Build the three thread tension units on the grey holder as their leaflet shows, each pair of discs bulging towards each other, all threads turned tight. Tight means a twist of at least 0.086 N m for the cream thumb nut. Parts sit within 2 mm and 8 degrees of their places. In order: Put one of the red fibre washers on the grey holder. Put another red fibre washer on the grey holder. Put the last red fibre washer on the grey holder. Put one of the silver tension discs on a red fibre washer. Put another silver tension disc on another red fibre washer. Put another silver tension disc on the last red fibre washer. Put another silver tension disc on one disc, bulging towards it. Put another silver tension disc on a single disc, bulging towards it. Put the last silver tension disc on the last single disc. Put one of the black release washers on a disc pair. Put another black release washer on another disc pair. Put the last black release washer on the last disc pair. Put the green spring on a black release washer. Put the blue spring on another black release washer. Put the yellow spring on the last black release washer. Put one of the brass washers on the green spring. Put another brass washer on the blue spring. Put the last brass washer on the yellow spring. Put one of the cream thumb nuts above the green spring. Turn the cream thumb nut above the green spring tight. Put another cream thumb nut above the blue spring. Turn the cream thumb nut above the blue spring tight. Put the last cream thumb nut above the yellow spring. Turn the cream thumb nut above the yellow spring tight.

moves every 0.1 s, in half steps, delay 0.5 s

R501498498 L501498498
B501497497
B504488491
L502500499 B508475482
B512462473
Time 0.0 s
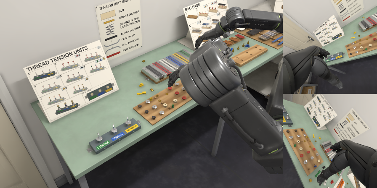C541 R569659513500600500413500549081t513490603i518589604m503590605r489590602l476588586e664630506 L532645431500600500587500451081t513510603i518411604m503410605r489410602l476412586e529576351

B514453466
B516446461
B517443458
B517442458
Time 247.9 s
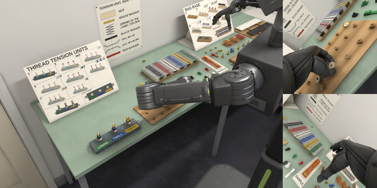C541 R603659576500600500428500569081t513490603i518589604m503590605r489590602l476588586e693629545 L533726500500600500544500410015t513475604i520448605m505447605r492466555l482467549e499652425

hold
Lr500500498l500500498
hold
L501496496
L501484498r500499498l500499498e496486501
L499470496e494478500
L494450493502496499500e490464495
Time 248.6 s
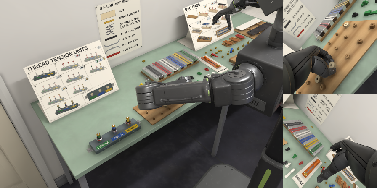C541 R603659576500600500428500569081t513490603i518589604m503590605r489590602l476588586e693629545 L533726500500600500544500410015t513475604i520448605m505447605r492466550l482467545e499652425

L484436488500492500500e487460483
L463438473500486500500m500504498r500499499l500499500e485460461
L439450455500480500500e483466434
L413464435500476500500e484466409
L393470424500474500500e487464387
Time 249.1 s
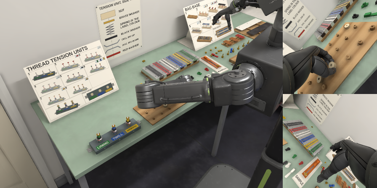C541 R603659576500600500428500569081t513490603i518589604m503590605r489590602l476588586e693630545 L533723499500600500544500410015t513475604i520448605m505447605r492465548l482466543e498650425

L382472415500474500500e495462379
L380472414500474500500
L377472412500474500500
L377474412500474500500
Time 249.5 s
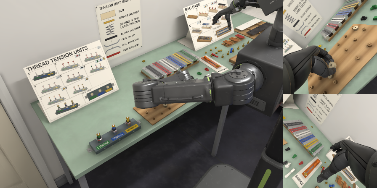C541 R603659576500600500428500569081t513490603i518589604m503590605r489590602l476588586e693629545 L526714494500600500552500415015t513475604i520448605m506447605r492464547l482465543e496644416

L375474413500474500500
L377476412500476500500
L377478412500476500500e529480413
L377482410501474502500e530482423
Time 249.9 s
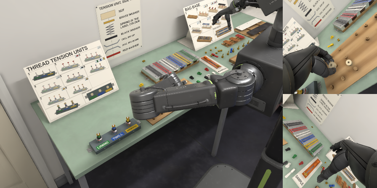C541 R603659576500600500428500569081t513490603i518589604m503590605r489590602l476588586e693629545 L507710481500600500563500423015t513475604i520448605m506447605r492464547l482465543e496639397

L375486411501474502500
L375490411501474502500
L375494411498474501500
L375496411498474501500
